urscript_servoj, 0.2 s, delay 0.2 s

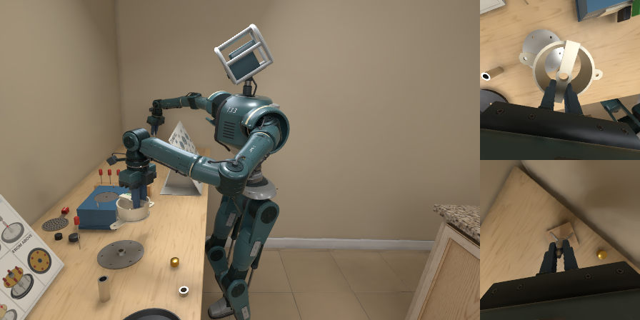R joints 89 87 -109 39 -77 63 -170, 285 -823 111, 13 -22 -97, -86 -51 0, 13. L joints 70 43 -63 92 -104 103 -4, 501 234 163, 0 0 -100, -76 -66 0, 17. Torso joints 484. Base. Camera 583 1051 606, -44 -84 -33, -90 43 8
servoj([1.5528, 1.5216, -1.9054, 0.6734, -1.3353, 1.0951, -2.9636]) # right
rq_move(225) # right
servoj([1.2302, 0.7471, -1.1061, 1.6129, -1.8138, 1.8026, -0.0769]) # left
rq_move(215) # left
set_torso([0.484])
set_base([0.000, 0.000, 0.0000])

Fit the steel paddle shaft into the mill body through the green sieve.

servoj([1.5884, 1.5684, -1.8773, 0.7827, -1.4226, 1.1133, -2.9043]) # right
rq_move(255) # right
servoj([1.2297, 0.7498, -1.1047, 1.6161, -1.8128, 1.8019, -0.0765]) # left
rq_move(254) # left
set_base([0.000, 0.000, -0.0001])
